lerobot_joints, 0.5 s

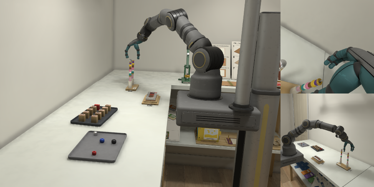R joints 45 46 -22 57 46 53 -53, 446 -466 982, 0 0 -100, 92 -40 0, 62, tips 13 2 105, 20 75 105, 6 78 105. Torso joints 516. Base. Camera 182 1262 1174, 12 -97 -23, -99 -13 3
{"j1.pos": 45.0, "j2.pos": 46.3, "j3.pos": -22.4, "j4.pos": 57.1, "j5.pos": 45.6, "j6.pos": 53.0, "j7.pos": -52.9, "grip.pos": 77, "thumb_x.pos": 13.0, "thumb_y.pos": 1.5, "thumb_z.pos": 104.6, "index_x.pos": 19.9, "index_y.pos": 74.7, "index_z.pos": 105.4, "middle_x.pos": 5.6, "middle_y.pos": 77.6, "middle_z.pos": 105.2, "t1.pos": 516.4, "forward.pos": 0.0, "left.pos": 0.0, "turn_left.pos": 0.0}

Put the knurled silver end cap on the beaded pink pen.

{"j1.pos": 27.3, "j2.pos": 30.6, "j3.pos": -24.5, "j4.pos": 78.5, "j5.pos": 41.8, "j6.pos": 45.7, "j7.pos": -50.4, "grip.pos": 29, "thumb_x.pos": 12.9, "thumb_y.pos": 21.9, "thumb_z.pos": 104.7, "index_x.pos": 19.9, "index_y.pos": 58.5, "index_z.pos": 105.4, "middle_x.pos": 5.6, "middle_y.pos": 56.0, "middle_z.pos": 105.1, "t1.pos": 516.6, "forward.pos": 0.1, "left.pos": -0.1, "turn_left.pos": 0.0}
